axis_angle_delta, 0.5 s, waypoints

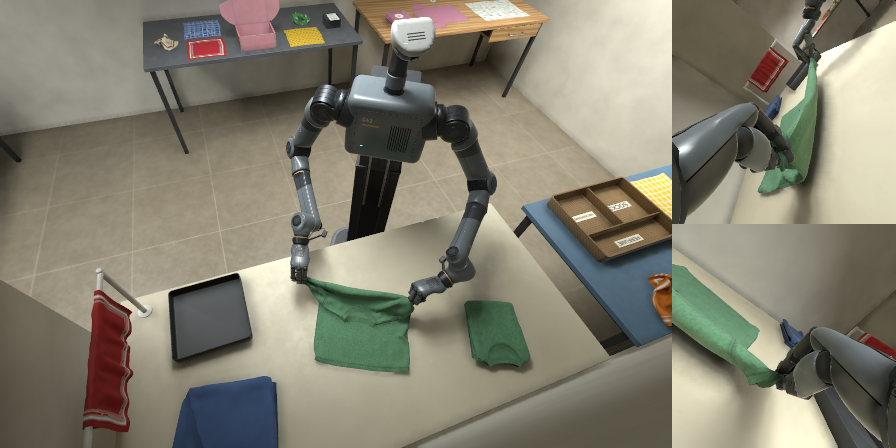R 524 -211 85, 41 3 -91, 90 14 41, 0, tips 13 39 123, 24 49 125, 6 51 126, -13 47 121. L 524 211 89, 37 -24 -90, -36 85 -38, 0, tips 6 -54 116, 23 -35 115, 6 -46 64, -14 -43 56. Base. Camera 1076 -12 1252, -58 -9 -81, -20 98 4

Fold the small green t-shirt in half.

right position: -5.8 0.0 -4.1; rotation: -0.01 1.00 0.00 6.9; thumb: 1.0 4.1 -2.3; index: -0.2 -2.5 -1.3; middle: 0.0 -1.5 -0.9; ring: 0.0 0.0 0.0
left position: -5.7 0.0 -3.7; rotation: 0.04 1.00 0.01 7.6; thumb: 1.5 -2.0 -1.1; index: -0.1 1.2 -1.0; middle: 0.0 0.1 0.0; ring: 0.0 0.0 0.1
base: 0.0 0.0 0.0
